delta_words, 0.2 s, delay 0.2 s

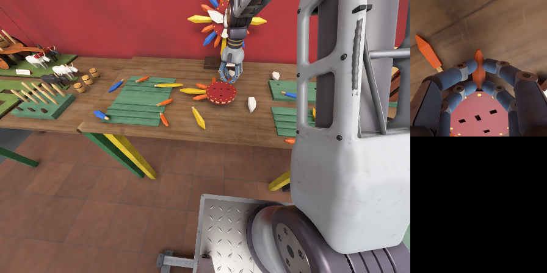R 120 399 620, 1 100 1, 89 0 -46, 6, tips 19 -9 145, 18 13 146, -18 11 146, -18 -11 146. Base. Camera 1299, 0 83 56, 100 0 0

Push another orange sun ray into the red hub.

R left 1 near 1 tipaway 0 open 35t500481501i500514501m500517501r500481501 B500500500
